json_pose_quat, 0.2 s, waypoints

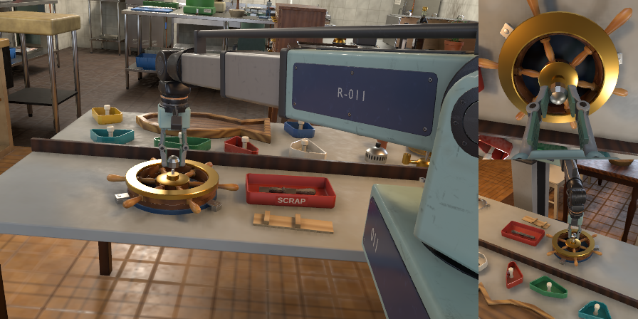R 500 -634 94, 0 0 -100, 95 30 0, 30. Base. Camera 288 393 500, 5 -93 -36, -100 -7 7
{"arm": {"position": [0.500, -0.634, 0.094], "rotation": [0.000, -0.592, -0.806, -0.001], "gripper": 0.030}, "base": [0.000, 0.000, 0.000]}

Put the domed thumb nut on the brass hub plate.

{"arm": {"position": [0.502, -0.634, 0.088], "rotation": [0.000, -0.594, -0.805, -0.002], "gripper": 0.015}}
